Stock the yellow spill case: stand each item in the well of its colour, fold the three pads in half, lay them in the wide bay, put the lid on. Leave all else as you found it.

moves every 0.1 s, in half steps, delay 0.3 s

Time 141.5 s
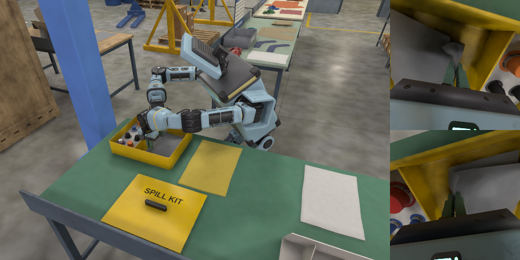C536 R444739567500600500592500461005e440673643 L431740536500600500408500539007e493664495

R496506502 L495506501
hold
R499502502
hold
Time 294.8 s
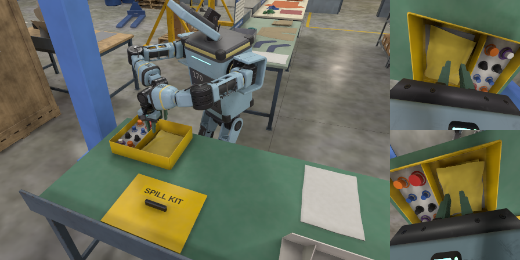C536 R452704562500600500592500461021e410633625 L438705530500600500408500538022e506634497

B497517512
B496519514
B496521516
B496524518
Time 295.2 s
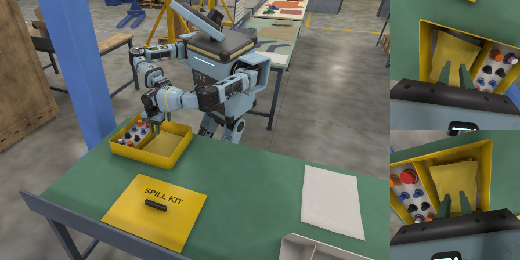C536 R456704557500600500593500463021e414633618 L444705525500600500407500536022e513634493

B496526519
B495527520
B494529521
B494531523
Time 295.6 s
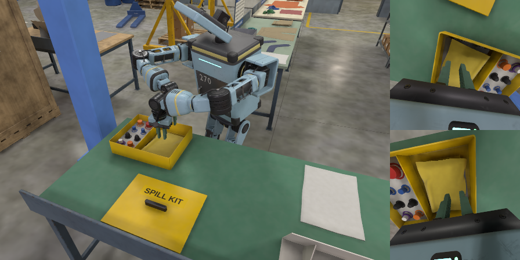C536 R467704547500600500595500468021e420633607 L456705514500600500405500531022e525634487

B494532524
B494533525
B493535526
B493537527
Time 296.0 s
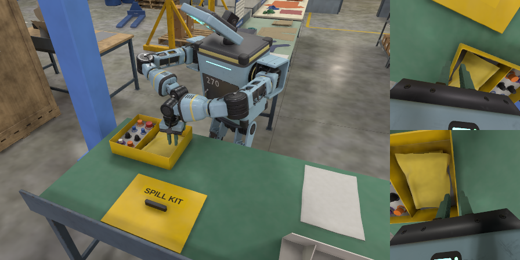C536 R479704536500600500596500474021e431633591 L469705503500600500403500526022e543634478

B493537528
B493538528
B492539529
B492539529
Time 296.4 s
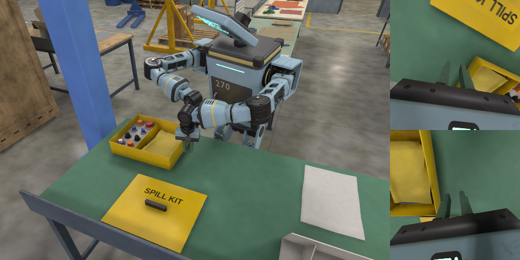C536 R498704521500600500598500482021e444633573 L492705487500600500402500518022e565634470

B492539529
B492540530
B492540530
L500500500 B492540530
